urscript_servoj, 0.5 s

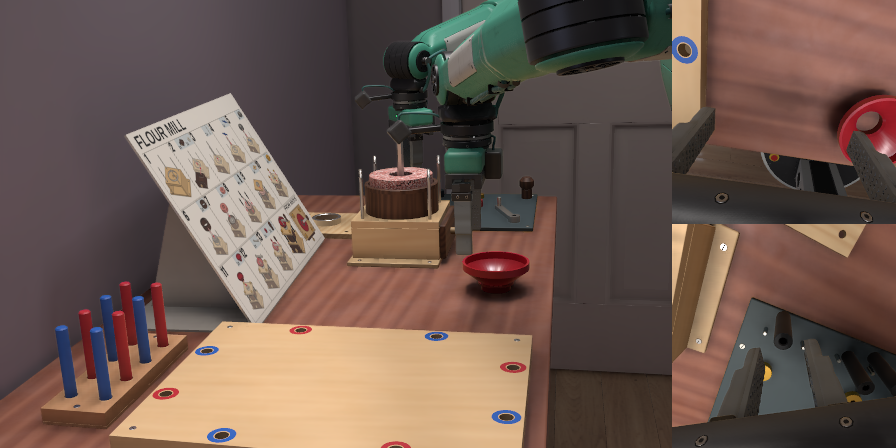R joints 91 46 -103 102 -92 77 -156, 583 -240 909, 0 0 -100, 53 -85 0, 34. L joints 99 59 -112 130 -96 76 -109, 428 249 925, 0 0 -100, -1 -100 0, 110. Torso joints 639. Base. Camera 317 1379 1253, 24 -93 -26, -97 -24 -6
servoj([1.5907, 0.8113, -1.8058, 1.7810, -1.6060, 1.3507, -2.7300]) # right
rq_move(177) # right
servoj([1.7253, 1.0252, -1.9534, 2.2755, -1.6725, 1.3289, -1.9054]) # left
rq_move(0) # left
set_torso([0.639])
set_base([0.000, 0.000, 0.0000])

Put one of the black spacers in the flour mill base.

servoj([1.5217, 0.7925, -1.8264, 1.7488, -1.6615, 1.2902, -2.7285]) # right
servoj([1.7256, 1.0245, -1.9529, 2.2758, -1.6723, 1.3291, -1.9043]) # left
set_base([0.000, 0.000, 0.0002])
